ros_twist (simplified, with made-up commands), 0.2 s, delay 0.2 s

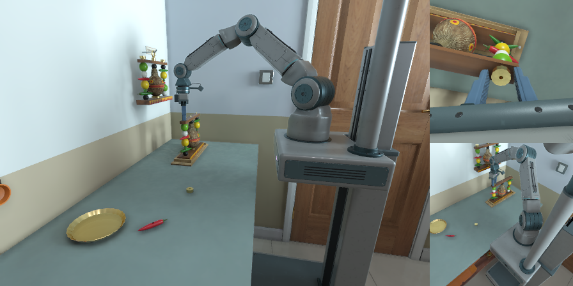R 615 -216 236, 0 -1 -100, -32 95 -1, 36. Base. Camera 229 862 434, 20 -94 -28, -98 -21 1

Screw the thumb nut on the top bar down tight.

twist: {linear: {x: 0.002, y: 0.003, z: 0.001}, angular: {x: 0.00, y: 0.00, z: 2.28}}
gripper: {position: 0.036}
cmd_vel: {linear: {x: 0.000, y: 0.000}, angular: {z: 0.00}}
